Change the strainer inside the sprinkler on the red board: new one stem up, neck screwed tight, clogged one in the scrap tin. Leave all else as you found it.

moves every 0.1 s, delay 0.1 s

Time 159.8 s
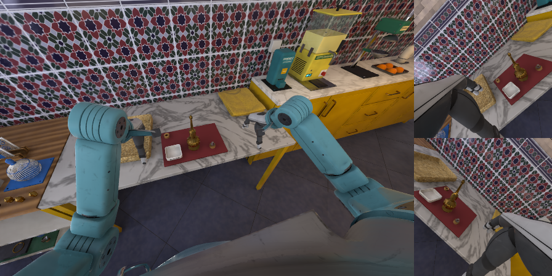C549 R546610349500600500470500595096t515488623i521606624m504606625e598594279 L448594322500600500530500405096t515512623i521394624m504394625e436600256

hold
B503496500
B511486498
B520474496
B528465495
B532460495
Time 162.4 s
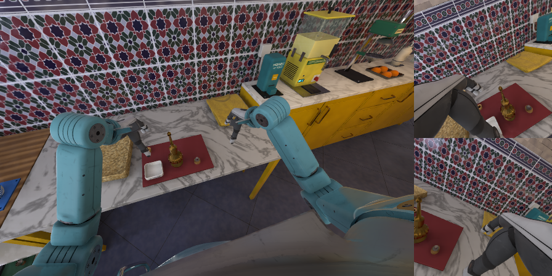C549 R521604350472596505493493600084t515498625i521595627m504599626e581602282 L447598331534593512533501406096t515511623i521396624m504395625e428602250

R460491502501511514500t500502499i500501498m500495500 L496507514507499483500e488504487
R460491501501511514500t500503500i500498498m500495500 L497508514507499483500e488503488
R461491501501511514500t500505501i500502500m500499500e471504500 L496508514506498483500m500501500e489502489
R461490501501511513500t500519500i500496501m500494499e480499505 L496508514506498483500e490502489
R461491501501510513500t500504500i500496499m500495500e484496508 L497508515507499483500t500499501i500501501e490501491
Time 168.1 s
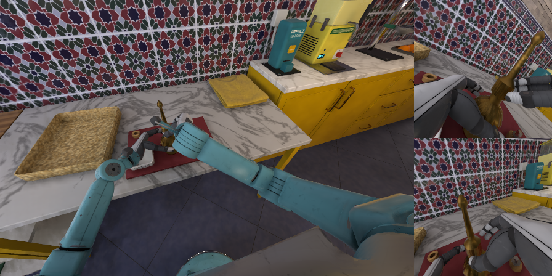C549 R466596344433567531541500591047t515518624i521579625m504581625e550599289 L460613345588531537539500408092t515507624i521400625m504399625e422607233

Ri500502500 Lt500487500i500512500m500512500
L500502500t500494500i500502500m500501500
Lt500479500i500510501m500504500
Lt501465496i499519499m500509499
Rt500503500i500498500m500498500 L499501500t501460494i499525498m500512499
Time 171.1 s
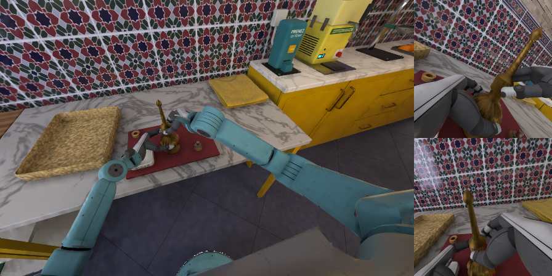C549 R463597347426568496495500600029t516525624i521569625m504568624e562593297 L460613346587530538539501408070t517494624i523411626m504408625e422607233

R499501503500480501500 Lt500461493m502515499
R499501503499481500500
R499501503499481500500
R499501502500482500500t501528490i499481495m501491498
R499500502500488500500t500511497i500493498m500497499 L501504500
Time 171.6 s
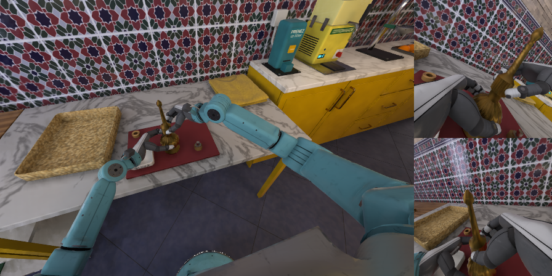C549 R463597347432567470460500592029t516525624i521569625m504568624e568584304 L460614346588530538539501408070t517494624i523411626m505408625e422607233

Rt500499500i500501500m500500499
Rm500501500
Rt500499500i500502500m500502500
Rt500499500i500502500m500502500
Rt500495500i500505500m500505500
Rt500493499i500505500m500506500
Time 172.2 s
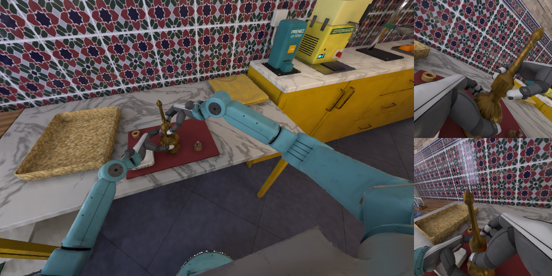C549 R463597347434567466454500589035t515522624i521573625m504572624e567582306 L460614346588530537539501408070t517494624i523411626m505408625e422607234

Rt500496500i500502500m500504501
Rt500499500i500499500m500500501
R499501499500500501500t500501500
R496503491497500506500
R492504484494500510500t500501500
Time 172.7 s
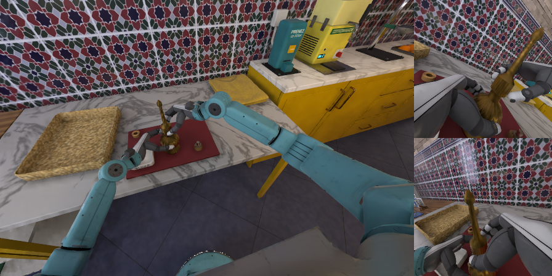C549 R462597347433566465454500589043t515517624i521575625m504575625e568582306 L460614346588530537539501408070t517494624i523411626m505408625e422607233

R488504499495501508500
R486503519
R508500528500501501500e498490508 Li496526497
R533500523e522492503
R540500504t498505500
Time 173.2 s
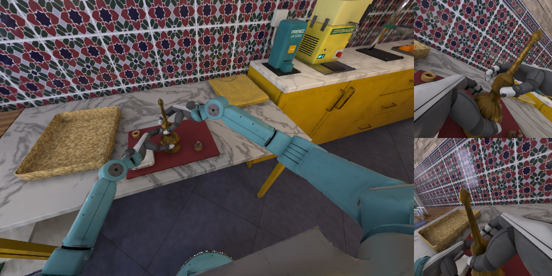C549 R461598351427557463455500589048t517513625i521575625m504575626e565584305 L461613346588530537539501408070t518494625i522410625m505408625e422607234

R525500480500501500500t498507500
R493501471t499502500
R467501479
R461501498499500500500
R473502517i500495500
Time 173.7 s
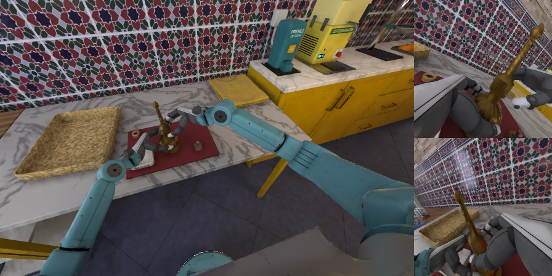C549 R462598344426557465457500590045t515519624i521578625m503578626e572586303 L460613346588530538539501408070t515495624i522412625m505409625e421607233

R506501527
R534500522
R539500503501501500500
R524500480500501500500t498507499
R493501472500501500500t500502500
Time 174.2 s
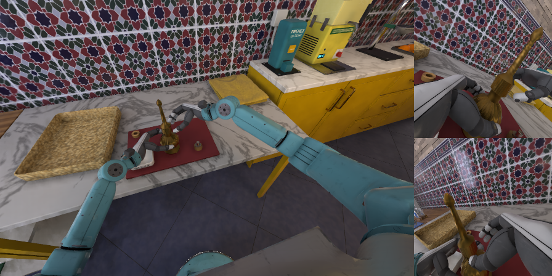C549 R469598350426557465457500590042t515517625i521575625m504575626e572584304 L460613346588530538539501408070t516495624i522411625m505409625e421607234

R467500480500501500500
R461501499i501499500 L501505500498501500500
R473502518i501495500
R506500527500500500500e497488509
R534500521500501500500e523491503
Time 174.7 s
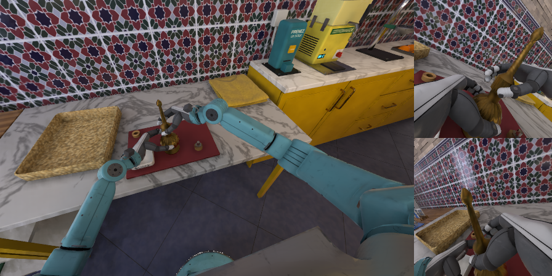C549 R458598348426557465458500591045t515515625i521575625m504575626e565586304 L460613346588530537539501408070t517495624i522411625m505409625e422607234

R539500502
R524500480500501500500t498507499
R492501473t500502500
R466501481500501500500
R461501500t500499500i500499500
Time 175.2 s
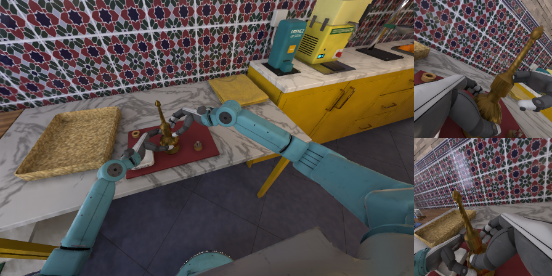C549 R466598345425558468461500592043t515519625i521578625m504575626e575586302 L460613346588530537539501408070t516495624i522412625m505409625e421607234

R474502518
R507500527500500500500
R535500521500501500500
R539500501t498505500
R523500479500501500500t498507499
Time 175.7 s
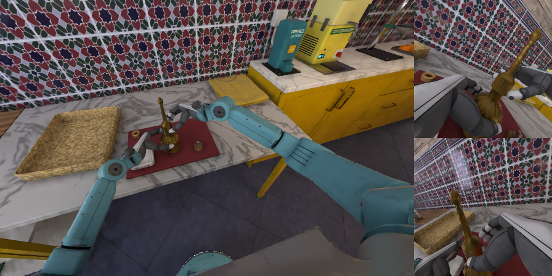C549 R467598352424557469462500592045t516515625i521575625m504575626e569584304 L460613346588530537539501408070t517495624i521411625m505409625e422606234

R491501472t499502500
R466501482
R462501501499500500500t500499500e467499508
R474502519i501495500m501499500
R507500527
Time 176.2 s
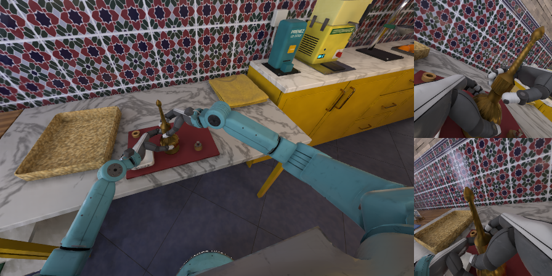C549 R459598346424557469463500593043t515518624i521576625m504576626e568587302 L460613346588530537539501408070t516495624i522412625m505409625e422607234

R535500520500501500500
R539500500t498505500
R523500478t498507500
R491501473500500500500t500502500
R465501482500501500500
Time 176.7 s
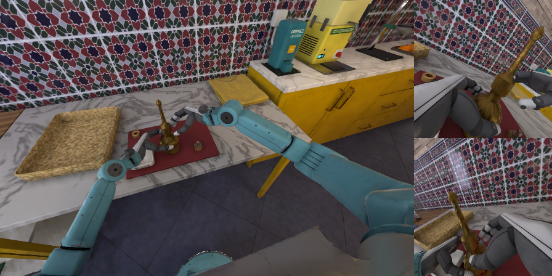C549 R469598346424557470464500593042t515519625i521575625m504576626e576586301 L460613346588530537539501408070t516495624i521411625m505409625e421607234

R461500502
R475502520
R509500527500500500500
R536500519500501500500e527491502
R539500499e536498494
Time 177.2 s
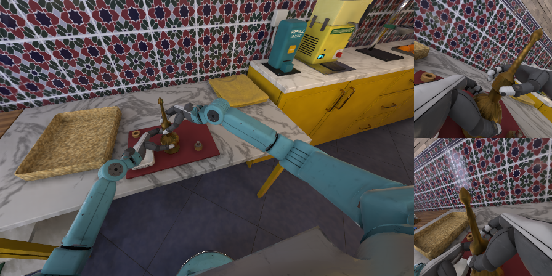C549 R462598351423557471465500594047t518513625i521575626m504576626e566586303 L461613346588530537539501408070t518495624i521411625m505409625e422606234

R522500478500501500500t497507499e528505488
R490501473t499502500
R465501483500501500500
R462501503i500499500
R475502520i500495500
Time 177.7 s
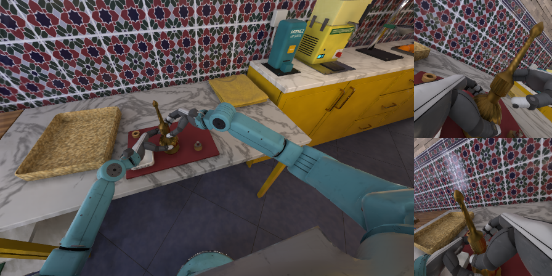C549 R462598344422557473467500595045t515519625i521579626m504579626e572588300 L460613346588530537539501408070t516495624i522412625m505409625e421607233

R508500527500500500500
R536500519500501500500
R539500499
R522500477t498506499
R490501473500501500500
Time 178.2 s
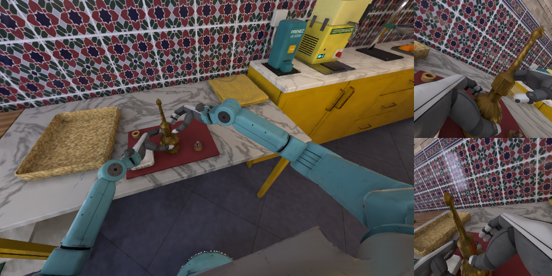C549 R469598349423557473468500595043t515518625i521575626m504576626e574586302 L460613346588530537539501408070t516495624i521411625m505409625e421606234

R464501484t500500499
R461500504500500497500t500499500e464497511
R474501519501499494500
R499498516503500492500m500497499
R517496499503501492500
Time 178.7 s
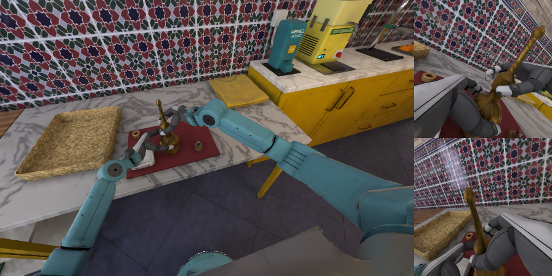C549 R458597348425562475469500595044t515516624i521575626m504576626e565587303 L460613346588530537539501408070t516495624i522412625m505409625e422607234

R517497495502501495500m499500500
Rt500502500
R500501500
hold
R500500500m501500500
hold
